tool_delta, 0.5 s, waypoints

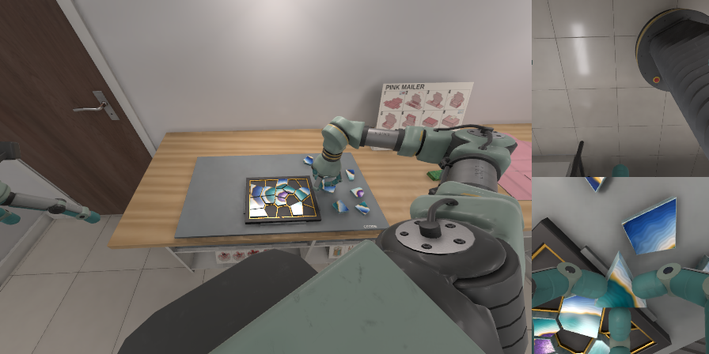R 209 553 451, 0 100 1, 38 0 -92, 23, tips 0 -20 132, 16 9 132, -17 9 132. L -380 295 125, 0 100 0, 86 0 52, 142, tips 0 82 147, 71 -41 147, -71 -41 147. Base. Head -31 48. Camera 611, 0 75 67, 100 0 0

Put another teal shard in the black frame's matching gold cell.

R433531510500499472485t500505497i491495494m509496494 L500499500500500500500 E501500
